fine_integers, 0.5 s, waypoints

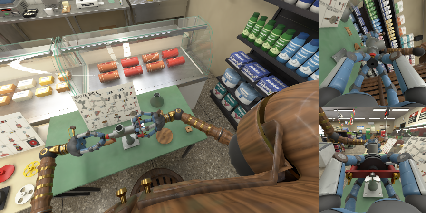R 458 -2 190, 0 100 0, 71 0 -71, 74, tips 0 -46 179, 46 0 178, 0 48 178, -47 0 179. L 460 219 191, -2 -100 0, 39 -1 92, 29, tips 0 22 178, 23 0 178, 0 -26 178, -26 0 178. Base. Camera 101 -23 900, 53 -19 -82, -34 -94 0
45771,-232,18980,-14812,-6116,-6122,7394,0,-4570,17854,4632,3,17817,-6,4783,17822,-4724,-22,17851,45978,21908,19097,15507,2941,-3270,2871,0,2239,17778,2267,-44,17796,-7,-2592,17753,-2561,-12,17760,0,0,0

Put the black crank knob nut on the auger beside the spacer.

45741,-81,18971,-14825,-6126,-6103,5825,0,-3275,17411,2763,103,17159,-45,2819,17169,-2938,-1,17218,45807,21700,19195,15362,-4425,4085,1400,-100,537,16876,-130,198,16451,-96,194,16080,230,-455,16070,-2,-15,-2
